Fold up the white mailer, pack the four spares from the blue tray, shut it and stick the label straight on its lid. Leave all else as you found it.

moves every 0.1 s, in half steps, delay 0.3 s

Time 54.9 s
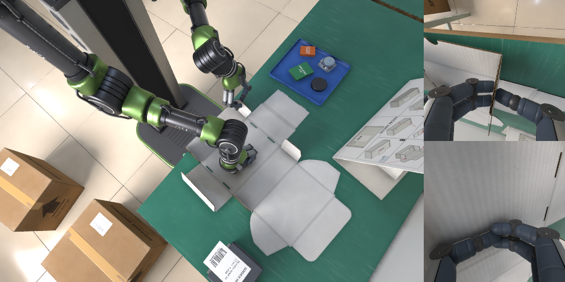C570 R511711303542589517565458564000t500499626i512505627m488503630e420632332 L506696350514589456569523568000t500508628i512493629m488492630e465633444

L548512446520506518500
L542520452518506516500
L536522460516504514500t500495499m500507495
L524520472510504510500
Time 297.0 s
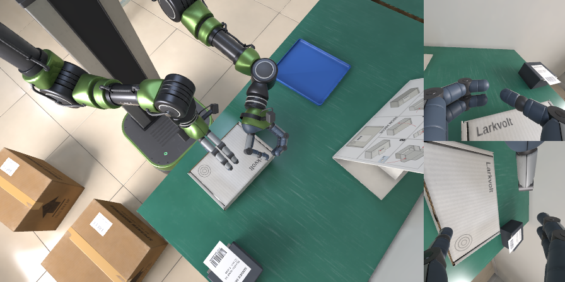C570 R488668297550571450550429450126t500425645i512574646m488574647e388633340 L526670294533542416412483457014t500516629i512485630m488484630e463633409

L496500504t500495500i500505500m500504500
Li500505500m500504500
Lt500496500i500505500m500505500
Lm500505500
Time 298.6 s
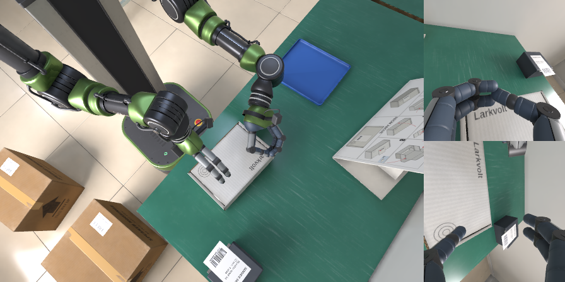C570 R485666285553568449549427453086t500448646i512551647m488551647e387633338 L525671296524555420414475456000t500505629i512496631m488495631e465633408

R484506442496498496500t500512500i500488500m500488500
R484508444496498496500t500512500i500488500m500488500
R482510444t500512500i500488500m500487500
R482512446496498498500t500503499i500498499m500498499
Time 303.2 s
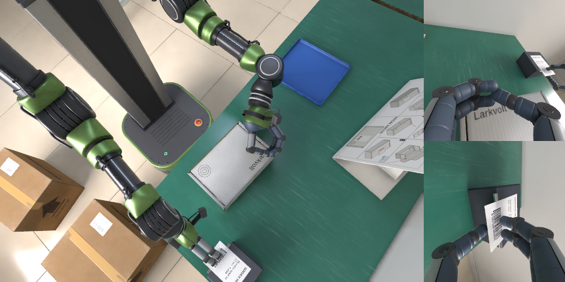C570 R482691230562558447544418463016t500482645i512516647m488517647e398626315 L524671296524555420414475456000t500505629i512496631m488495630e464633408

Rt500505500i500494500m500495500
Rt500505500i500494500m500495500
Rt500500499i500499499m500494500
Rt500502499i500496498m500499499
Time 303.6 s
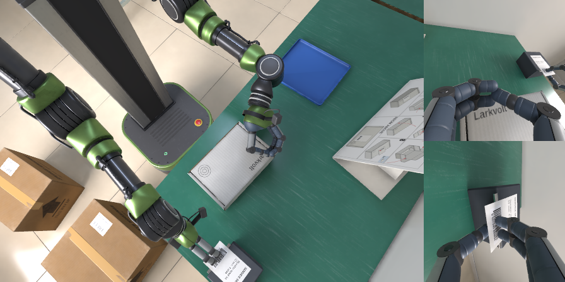C570 R482691230562558447544418463005t500488646i512509647m488511647e398626315 L524671296524555420414475456000t500505629i512496631m488495630e464633408

Rt500505497i500494497m500497498
Rt500508497i500493497m500496497
R498492502
R498484502i500493497
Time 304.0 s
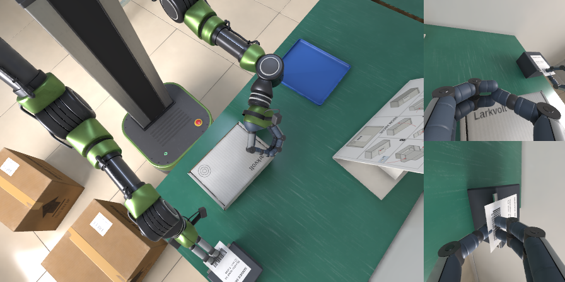C570 R482691230562557447544418463002t500489646i512508647m488508647e398626315 L524671296524555420414475456000t500505629i512496631m488495630e464633408

R498474504
R494466506i500492497
R490450510496500496500t500503499m500496499
R486434512494500494500i500494498
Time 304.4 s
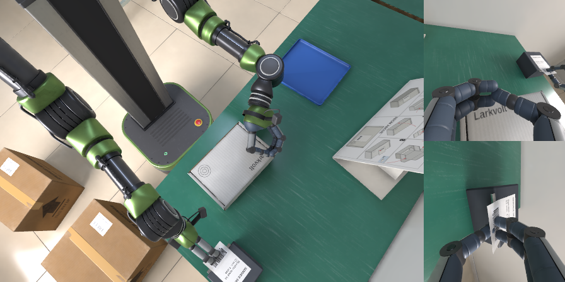C570 R482690230562557447544418463000t500492644i512508647m488508646e398626315 L525671296524555420414475456000t500505629i512496631m488495630e464633408

R484412514490500490500t500503499i500496499m500495499
R482400516490500488500m500495498
R480398516490500488500
R482408514490500488500
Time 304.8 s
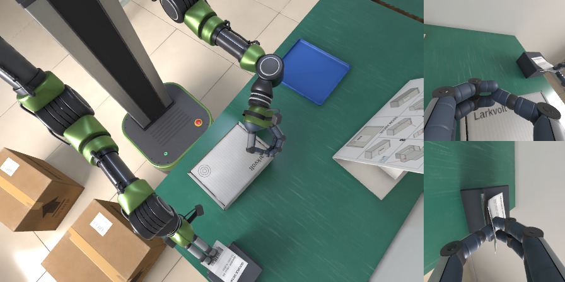C570 R480682231563555446543417464000t500493644i512505646m488508646e395628318 L524671296524555420414475456000t500505629i512496631m488495630e464633408

R488438510
hold
R498488504
hold
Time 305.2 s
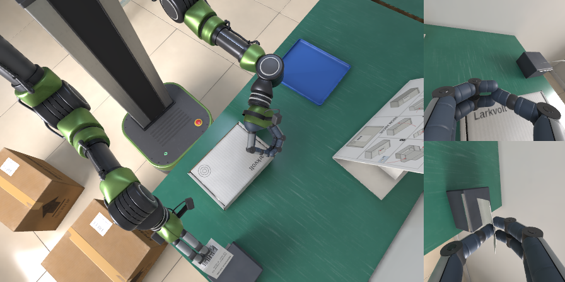C570 R478666233567548443537412469000t500492645i512506647m488507646e390630323 L524671296524555420414475456000t500505629i512496631m488495630e464633408

hold
hold
hold
hold
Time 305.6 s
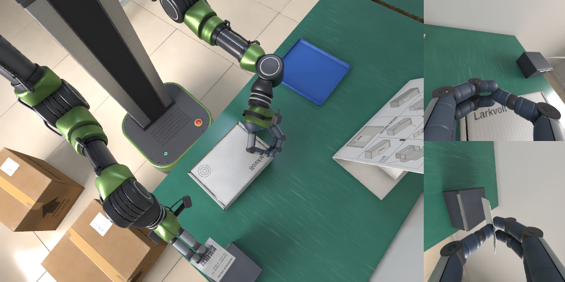C570 R477663234567547443536412470000t500492645i512506647m488507646e389631325 L524671296524555420414475456000t500505629i512496631m488495630e464633408

hold
hold
hold
hold
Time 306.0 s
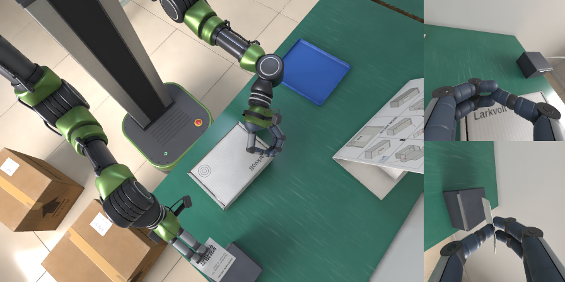C570 R477663234567547443536412470000t500492645i512506647m488507646e389631325 L524671296524555420414475456000t500505629i512496631m488495630e464633408

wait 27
R512500548500502500500 L496500504508502510500
R524502598500504500500 L492504508514504520500
R533504640500504500500 L490504510520506528500
R535502652500504500500 L490506514524506532500
R535502652500504500500 L490506514524506532500
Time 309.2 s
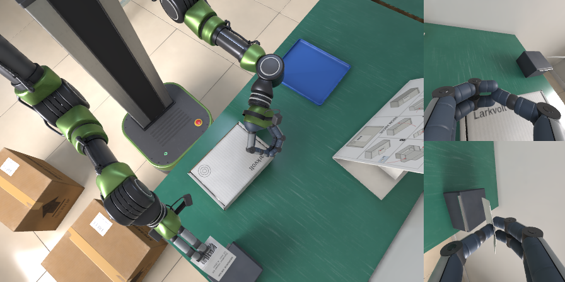C570 R478664237567547442536412470000t500492645i512506647m488507646e389631325 L524671296523557421414474456000t500505629i512496631m488495630e465633408

R535504652500506500500 L490506512524506532500
R535506650 L490506510524506532500
R535504648500506498500 L490506508524506532500
R533504638 L492506508522506530500
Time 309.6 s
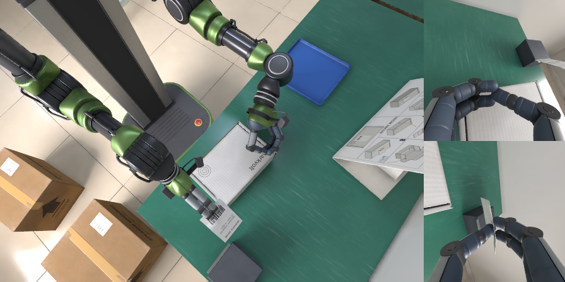C570 R484664261565547440535412469000t500492645i512506647m488507646e384634336 L522673298509569429418464455000t500505629i512496631m488495630e468631405

R529502624500504498500 L492506508520506526500
R522502594 L494504508516504520500
R514500566500502500500 L494502506510504512500
R506500536 L496500504506502506500
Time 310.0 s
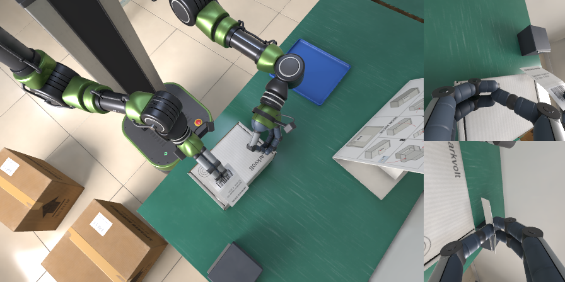C570 R490665285563547438534412468000t500492645i512506647m488507646e380635342 L521674299493578438424456453000t500505629i512496631m488495630e473629401

hold
L498498500
hold
hold
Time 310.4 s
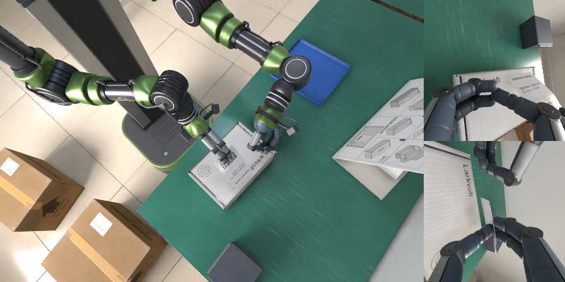C570 R492665296562547437533411467000t500492645i512506647m488507646e380635343 L520675300486581443426453451000t500505629i512496631m488495630e477627398

hold
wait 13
Rt500502499i500495497
hold
hold
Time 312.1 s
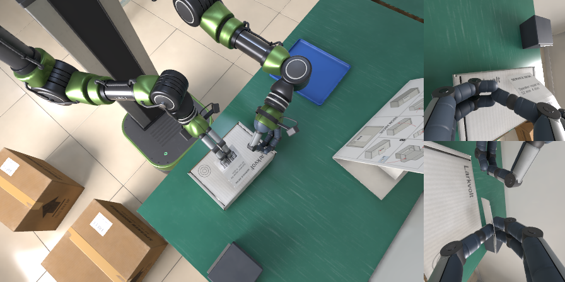C570 R492665296562547437533412467000t500492645i512506647m488507646e380635343 L520675300486581443426453451000t500505629i512496631m488495630e477627398

hold
hold
Rt500503499i500497499
hold
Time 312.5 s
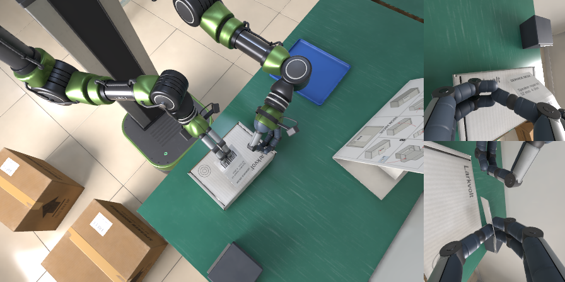C570 R492665296562547437533412467000t500492645i512505646m488507646e380635343 L520675300486581443426453451000t500505629i512496631m488495630e477627398

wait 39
Rm500495498
hold
hold
R496520502
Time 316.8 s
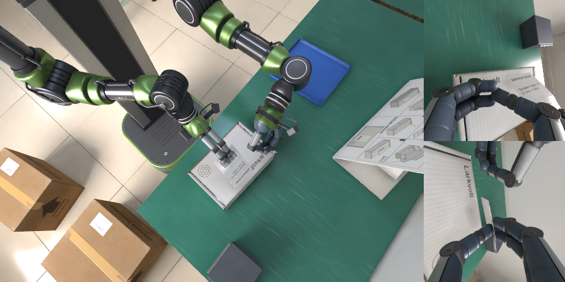C570 R492665296562547437533412467000t500492645i512505646m488506646e380635343 L520675300486581443426453451000t500505629i512496631m488495630e477627398

R492538504
R490546506
R490540506 L494498496
R490532510502500502500 L472502472
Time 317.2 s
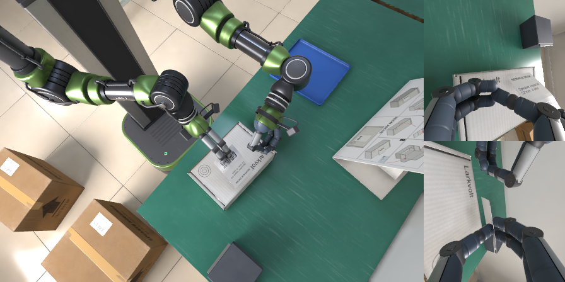C570 R492666296562547437533412467000t500492645i512505646m488506646e380635343 L520675300486581443426453451000t500505629i512496631m488495630e477627398

R486528514504500502500 L446506442500498500500
R484530516504500504500 L422512418
R482532516506500504500 L410516410
R484534514510500510500 L408522414
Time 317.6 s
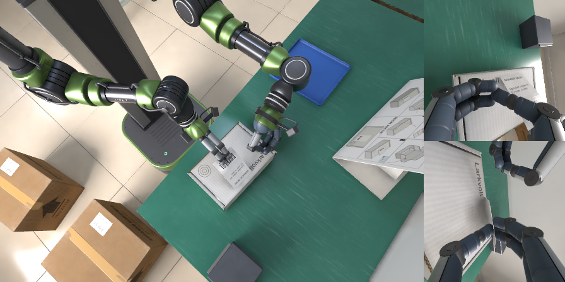C570 R491673297562547437533412467000t500492645i512505646m488506646e378635344 L519675299486581443426453451000t500505629i512496631m488495630e477627398

R486534512516500514500 L416526424
R492528508516500516500 L442528448
R496520506516500514500 L470532474
R498510504510500510500 L490532494
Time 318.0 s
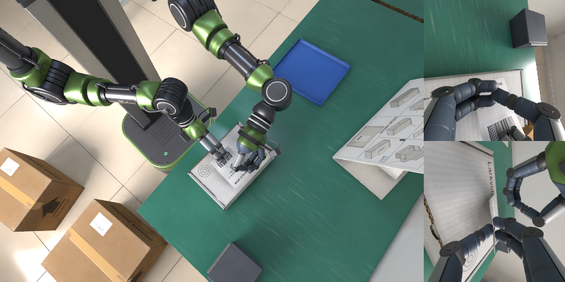C570 R488678299561551439536414464000t500492645i512505646m488506646e376635344 L506678285486581444427453451000t500505629i512496631m488495630e473626392

L496532502
L498528502
L498526502
L500522502
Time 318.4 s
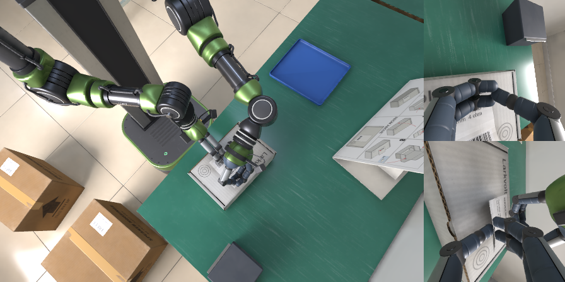C570 R487683300556560443543420457000t500492645i512505646m488506646e379635343 L499683278486581444427453451000t500505629i512496631m488495630e472625388

Ri500497499m500497498 L498522502
R500500500t500501500i500499500m500499500 L496522502
Rt500499500i500501500m500501500
Rt500498500i500502500m500503500
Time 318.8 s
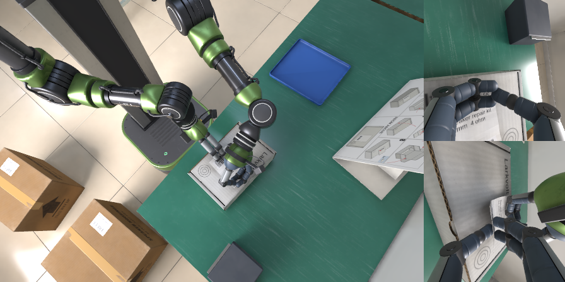C570 R487683300555561444543421457000t500491645i512505646m488506646e380635343 L499687278487581443427453451000t500505629i512496631m488497629e473624387

Rt500496500i500503500m500504500
Rt500495500i500505500m500505500
Rt500493500i500507500m500506501
Rt500493500i500506500m500505501 Lm500496502
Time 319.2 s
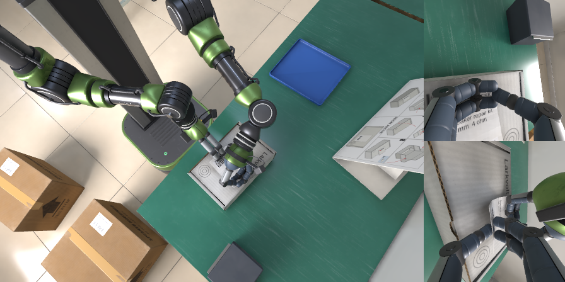C570 R487683300555561444543421457000t500490645i512507647m488506646e380635343 L499687279487582444426454450000t500505629i512496631m488499628e473624387

Rt500494500m500504501 Lt500499499
hold
Ri500501500
hold
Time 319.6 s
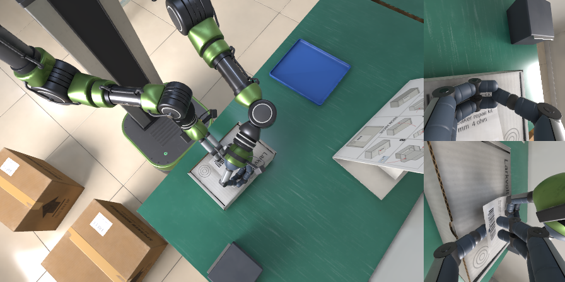C570 R487683300555561444543421457012t500483645i512513647m488512646e380635343 L499687278487582444426454450000t500505629i512496631m488499628e473624387

Rt500500501
Rt500501501
hold
Rt500502500
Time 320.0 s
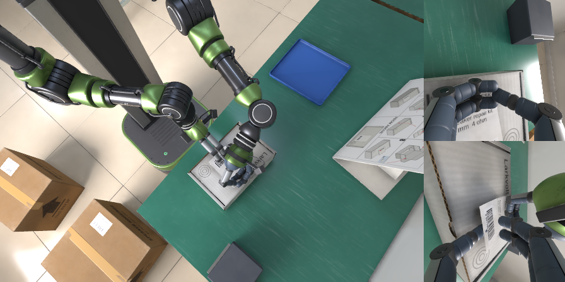C570 R487683300556561444543421457017t500480645i512515647m488514647e380635343 L499687278487582444426454450000t500506628i512496631m488499627e473624387

hold
Rt500502500 Lt500499500m500495503
Rt500502499
R500502498
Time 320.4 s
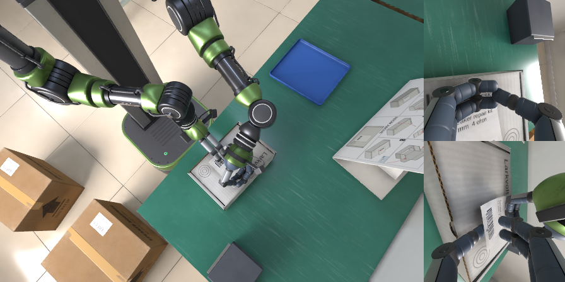C570 R487683300555561444544421457016t500481646i512515647m488514647e380635343 L499687278487582444426454450000t500506628i512496631m488499627e473624387

Lt500500499
hold
R500500498
Li500501499
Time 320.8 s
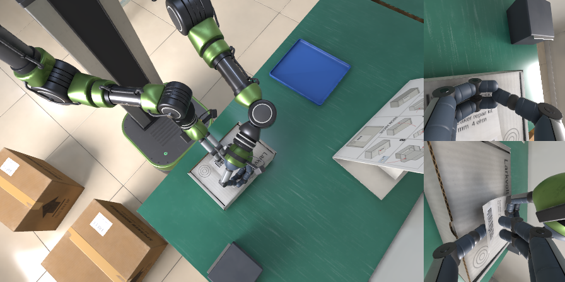C570 R487683300555561444544421457014t500483645i512515647m488514647e380635343 L499687278487582444426454450000t500506628i512496631m488498627e473624387

hold
hold
Rt500499501
R496500502
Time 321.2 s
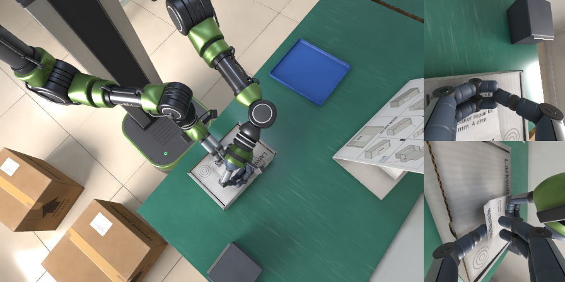C570 R488683300555561444543421457014t500484645i512515647m488514647e380635343 L499687278487582444426454450000t500506628i512497630m488499627e473624387

R488502510
R478504518
R470502528 L494516502
R458500542t500500499
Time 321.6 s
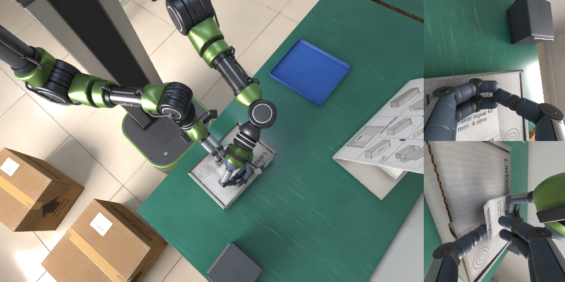C570 R488683300555561444543421457015t500483646i512515647m488514647e380635343 L499687278487582444426454450000t500506628i512497630m488499627e473624387

R444496556 Lm500494504
R430488560t500492499i500507500m500508500 L496508502m500493504
R420480556t500483499i500516500m500516500 L496496504
R412470538t500477500i500523500m500523500 L490488510
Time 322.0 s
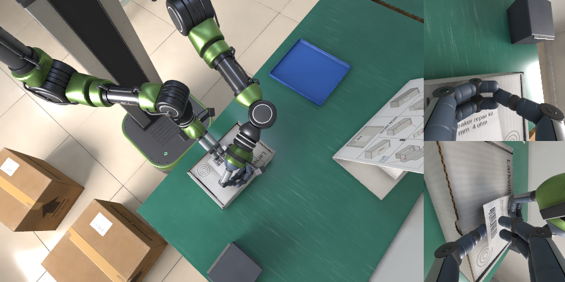C570 R485684303556561443543421457014t500483647i512515647m488514647e377635344 L499688278487582444427454450000t500507628i512497630m488500626e473624387

R402462516502500502500t500474500i500527500m500527500 L480482522
R394452492504500504500t500473500i500528500m500528500 L472486532
R388448472506500506500t500473500i500528500m500528500 L468496534m500499501
R390450456508500508500t500473500i500526500m500526500 L474512526t500499500i500501500m500501500
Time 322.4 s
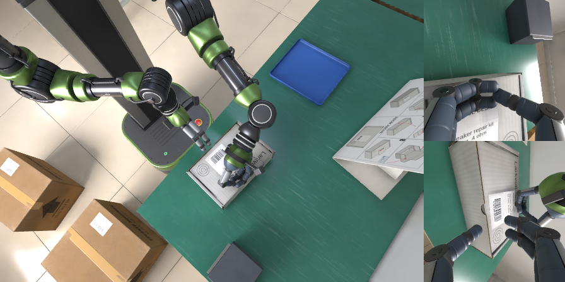C570 R472681312555561444543421457042t500469646i512528647m488528647e363635346 L499687278487582444426454450000t500506628i512497630m488496628e473625387

R396456442508502508500t500483500i500521499m500521499 L484526516t500496498i500503498m500503498
R408464438508502508500t500490499 L494520506t500497499i500503499m500503499
R420472440506502506500 L498502504t500500501i500501500m500500501
R440480454 L490490508t500500501
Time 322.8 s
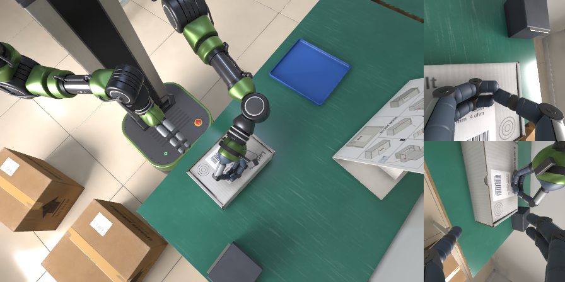C570 R454673309554565446546424454109t500435646i512561648m488561648e349633350 L494686283486581444427453451000t500506628i512497630m488493630e468628393

R464488474 L480484518
R484494490500500502500t500499500 L472486528
L470496530
R498498502 L476512526
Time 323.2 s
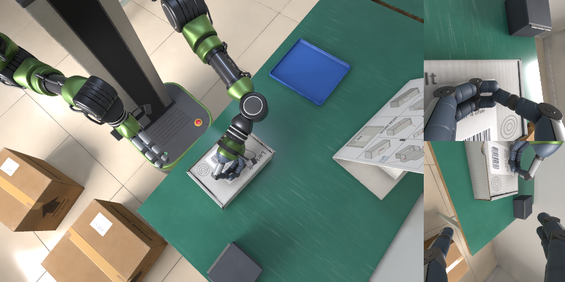C570 R441668299551569449548428451126t500426646i512574647m488574647e346631359 L494687284487581444426454451000t500506629i512497630m488496629e468628394

L486526516m500501499
L494520506
L498500502
L490490508m500499501
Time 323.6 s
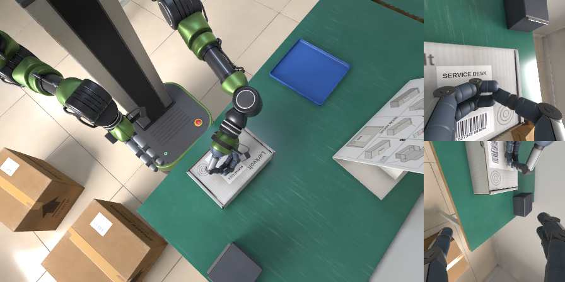C570 R439667297551570449549428451126t500425645i512574647m488574647e346631360 L489686288486581443427453451000t500506629i512497630m488495630e464631399

L478482518
L472484528
L470496532
L476512526t500499499
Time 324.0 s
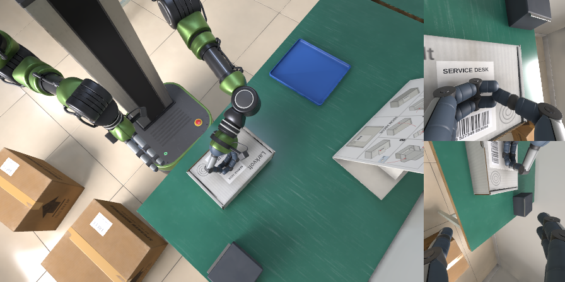C570 R439667297551570449549428451126t500425646i512574647m488574647e346631360 L489687289486581444427454451000t500506629i512497630m488496629e464631400

L486526516
hold
L498500502
L498490502t500498500
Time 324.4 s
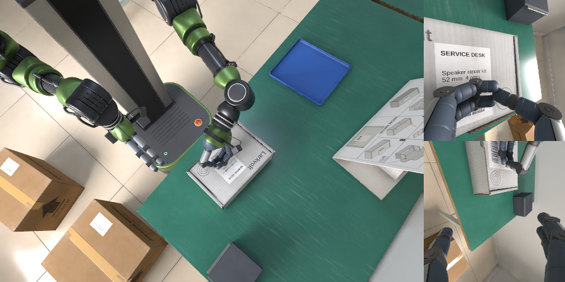C570 R439667297551569449549428451126t500425646i512574647m488574647e346631360 L484686293486581443427453451000t500506629i512497630m488496630e460633405

hold
hold
hold
Li500500499
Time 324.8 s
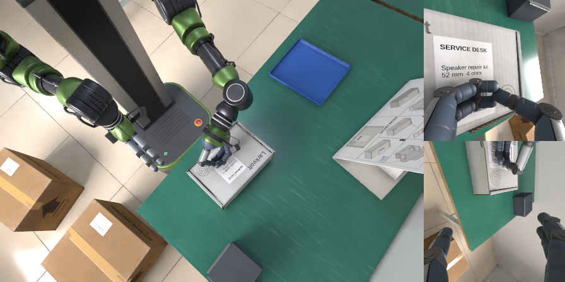C570 R439667297551570449549428451126t500425646i512574647m488574647e346631360 L483687294486581444427454451000t500506628i512497630m488496629e459633406

hold
Li500501499
hold
hold
R498498504
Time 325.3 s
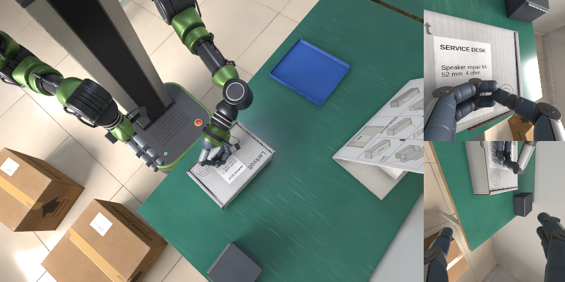C570 R439667297551570449549428451126t500425646i512574647m488574647e346631360 L483686294486581443427453451000t500505629i512496630m488496630e459633406

hold
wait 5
L512484524t500504504i500497504m500496504
L526468548t500527517i500473517m500473517
L538458568t500557520i500443519m500443519
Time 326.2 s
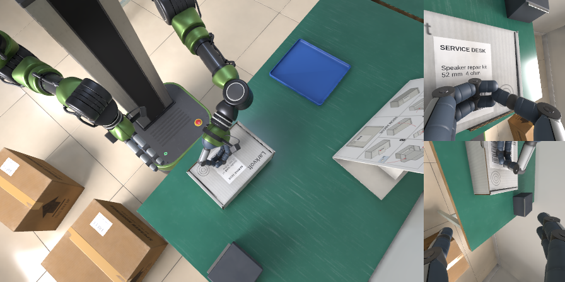C570 R439667297551570449549428451126t500425646i512574647m488574647e345631360 L483686294486581443427453451000t500505629i512496630m488496630e459633406

L540456576t500562511i500437510m500438511
L540456576m500454501
L538466580t500523495i500477495m500461493
L538468580i500491498m500470491
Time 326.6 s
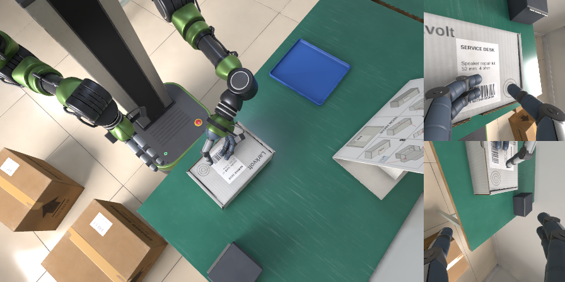C570 R439667297551570449549428451126t500425646i512574647m488574647e345631360 L488681301486581443427453451061t500542649i512460650m488466649e458634410

L538468582t500504499m500487495
L534468584i500499500m500501500
L532472586m500507503
L530474588
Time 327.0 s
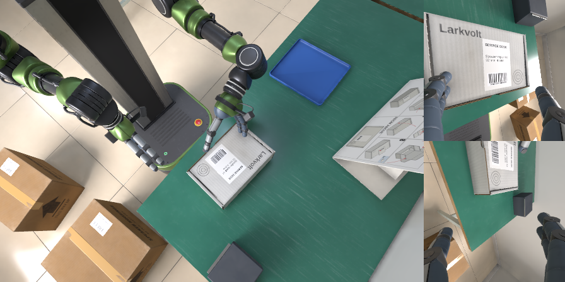C570 R439667297551570449549428451126t500425646i512574647m488574647e346631360 L494675314486581443427453451126t500575645i512426647m488420644e455635416

L530476586
L528478580
L524480572m500501500
L520484554
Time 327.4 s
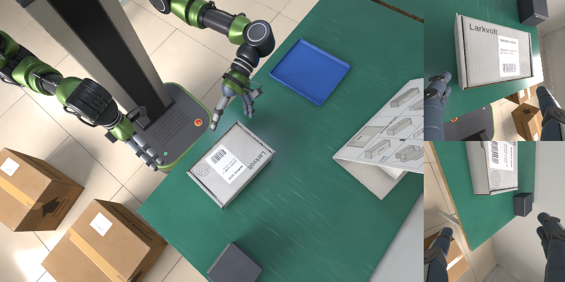C570 R439667298551570449549428451126t500425646i512574647m488574647e346631360 L500671328486581443427453451126t500576645i512426647m488425646e452635420

L514488538
L506494520
hold
hold
